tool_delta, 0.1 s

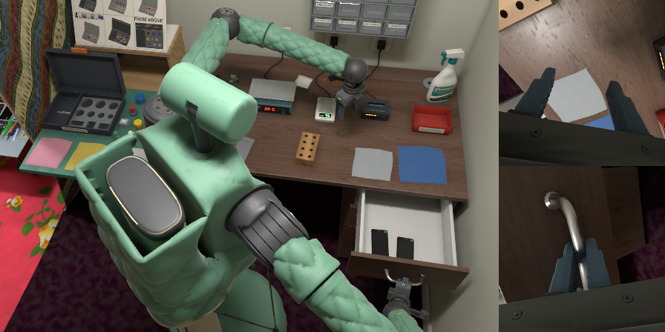R 488 1624 633, 40 55 74, -10 82 -56, 12. L 314 1319 1204, 0 100 0, 78 0 62, 60. Base. Camera 1673, -4 81 59, 100 5 0

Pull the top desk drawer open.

R501504493500500499489 L500500500500500500500 B500500500
